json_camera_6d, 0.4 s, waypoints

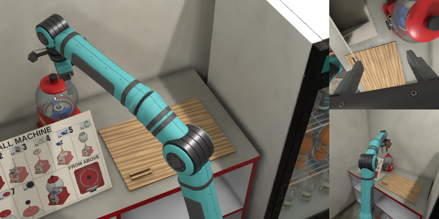R -329 -91 1783, 5 67 74, -37 -68 63, 79. Base. Camera 1569, 2 -69 -72
{"arm": {"position": [-0.329, -0.091, 1.783], "rotation": [-0.926, 0.308, -0.217, -0.374, -0.677, 0.634], "gripper": 0.079}, "base": [0.000, 0.000, 0.000]}

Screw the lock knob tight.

{"arm": {"position": [-0.325, -0.087, 1.780], "rotation": [-0.926, 0.309, -0.217, -0.374, -0.675, 0.636], "gripper": 0.079}, "base": [0.000, 0.000, 0.000]}
